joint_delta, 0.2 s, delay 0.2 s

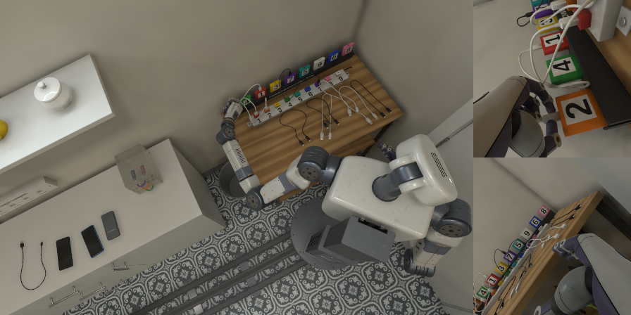R joints -25 12 -10 104 112 -45 -20, 346 -31 841, -3 100 2, 100 3 1, 96, tips 15 -12 123, 21 106 124, 4 106 125, -13 107 122, -28 104 102. L joints -31 24 64 98 91 -42 -123, 302 721 930, 52 75 -40, -84 52 -12, 1, tips 16 -36 105, 21 -59 109, 7 -44 67, -10 -42 58, -22 -41 53. Torso joints 723. Base. Camera -270 212 2256, 23 25 -94, 42 -90 -13

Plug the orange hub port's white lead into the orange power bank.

R499500500501500500500500r500500500 L456511509541471483595510t501507502i496493498m500501506r500501506l500501506 B500500500
